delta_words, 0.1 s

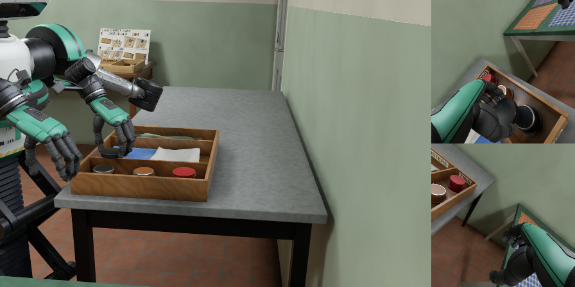R -316 335 810, 1 100 0, 100 -1 -10, 63, tips 15 8 125, 21 86 126, 3 86 125, -12 86 122, -27 88 109. L -262 386 1081, 0 100 -1, -90 0 43, 52, tips 15 -14 124, 21 -81 125, 4 -81 125, -13 -75 122, -28 -76 109. Base. Camera 1325, 1 32 95, 100 -3 0

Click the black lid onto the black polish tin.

R right 0 tipaway 0 open 1t500499500i500500500m500501500r500500500l500500500 L left 8 down 7 near 6 close 15t502470493i500520497m501512498r500500500l500500500 B500500500
